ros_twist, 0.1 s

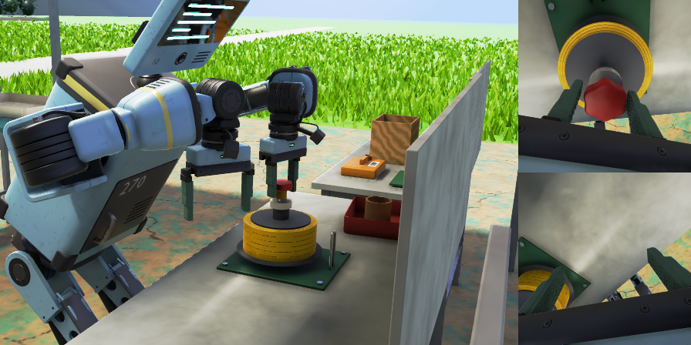R 447 -255 1006, 0 0 -100, -57 -82 0, 110. L 468 24 978, 0 0 -100, -34 -94 0, 58. Base. Camera 945 -1221 1361, -38 89 -25, 92 40 3

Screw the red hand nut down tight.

right_twist: {linear: {x: 0.000, y: 0.000, z: 0.000}, angular: {x: 0.00, y: 0.00, z: 0.00}}
right_gripper: {position: 0.110}
left_twist: {linear: {x: 0.000, y: 0.000, z: 0.000}, angular: {x: 0.00, y: -0.01, z: 2.21}}
left_gripper: {position: 0.058}
cmd_vel: {linear: {x: 0.000, y: 0.000}, angular: {z: 0.00}}
